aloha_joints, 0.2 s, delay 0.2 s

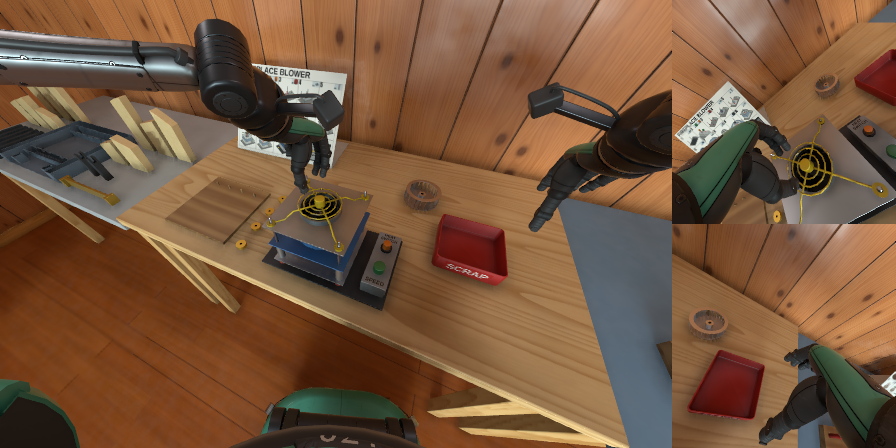R joints 82 81 -62 132 -120 96 -100, 441 -323 221, 0 0 -100, 82 -57 0, 96, tips 15 -12 123, 21 106 124, 4 106 125, -13 107 122, -28 104 102. L joints 130 48 -112 122 78 -58 57, 479 77 229, 1 0 -100, -93 37 -1, 40, tips 15 -19 125, 24 -74 125, 7 -74 125, -10 -40 66, -21 -40 59. Torso joints 238. Base. Head 4 41. Camera 140 5 487, 66 5 -75, 7 -100 -1
[2.268, 0.840, -1.963, 2.121, 1.360, -1.010, 1.003, 0.42, 0.015, -0.019, 0.125, 0.024, -0.074, 0.125, 0.007, -0.074, 0.125, -0.010, -0.040, 0.066, -0.021, -0.040, 0.059, 1.430, 1.411, -1.080, 2.296, -2.101, 1.681, -1.750, 1.00, 0.015, -0.012, 0.123, 0.021, 0.106, 0.124, 0.004, 0.106, 0.125, -0.013, 0.107, 0.122, -0.028, 0.104, 0.102, 0.238, 0.000, 0.000, 0.000, 0.070, 0.717]

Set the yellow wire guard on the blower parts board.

[2.248, 0.792, -1.966, 2.120, 1.310, -1.025, 1.104, 0.41, 0.015, -0.020, 0.125, 0.024, -0.074, 0.125, 0.007, -0.074, 0.125, -0.010, -0.040, 0.066, -0.022, -0.040, 0.059, 1.430, 1.412, -1.081, 2.296, -2.101, 1.680, -1.749, 1.00, 0.015, -0.012, 0.123, 0.021, 0.106, 0.124, 0.004, 0.106, 0.125, -0.013, 0.107, 0.122, -0.028, 0.104, 0.102, 0.238, 0.000, 0.000, 0.000, 0.070, 0.716]
